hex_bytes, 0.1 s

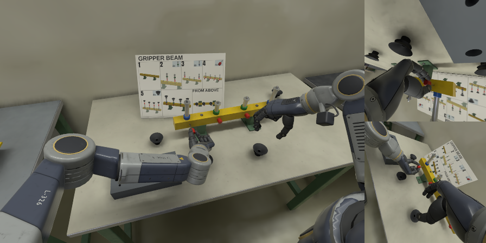R 282 424 381, 0 100 -1, -80 0 60, 52, tips 15 13 125, 24 80 126, 6 80 125, -10 40 66, -21 39 60. L 44 528 461, -24 0 97, -57 -81 -14, 10, tips 15 -31 124, 24 -56 125, 6 -57 126, -10 -43 56, -22 -42 51. Base. Head -13 45. Camera 617, 0 71 71, 100 0 0

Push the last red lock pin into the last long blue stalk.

80080080080080080076A8008008008008008008008008008008008008008008007FD7FB81A800800800FFF800800800800800800800800800800800800800800800800800800800800
